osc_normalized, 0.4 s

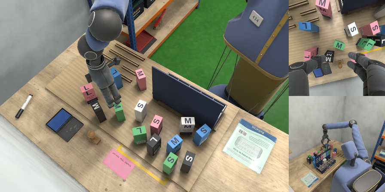R 871 -167 1130, 1 1 -100, 4 100 1, 65, tips 0 -45 177, 15 43 178, -15 43 178. Base. Camera 1016 328 1916, -28 -43 -86, -80 60 -5

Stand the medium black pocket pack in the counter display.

[0.281, -0.237, -0.328, -0.001, 0.028, -0.083, 0.14, 0.000, 0.000, 0.000, 0.000, 0.000, 0.000, 0.000, 0.000, 0.000, 0.000, 0.000, 0.000]
